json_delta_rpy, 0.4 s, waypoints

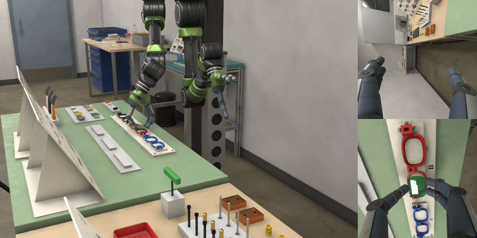R 387 375 926, 0 0 -100, -100 -1 0, 32, tips 0 -26 145, 12 24 146, -12 24 146. L 163 691 1086, 17 94 -31, -5 -31 -95, 126, tips 0 75 145, 12 -74 147, -12 -74 147. Base. Camera 878 1844 1429, -39 -87 -30, -91 42 -2

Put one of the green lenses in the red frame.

{"right": {"position": {"x": -0.1, "y": -0.7, "z": -7.0}, "rotation": {"roll": 0.0, "pitch": -0.3, "yaw": -0.7}, "grip": 0.14, "thumb": {"thumb_x": 0.0, "thumb_y": 7.5, "thumb_z": -1.7}, "index": {"index_x": 0.0, "index_y": -5.7, "index_z": -1.2}, "middle": {"middle_x": 0.0, "middle_y": -6.9, "middle_z": -1.8}}, "left": {"position": {"x": 0.0, "y": 0.1, "z": -0.1}, "rotation": {"roll": 0.1, "pitch": -0.2, "yaw": -0.4}, "index": {"index_x": 0.0, "index_y": -0.1, "index_z": 0.0}, "middle": {"middle_x": 0.0, "middle_y": -0.1, "middle_z": 0.0}}, "base": {"forward": 0.0, "left": 0.2, "turn_left": 0.0}}
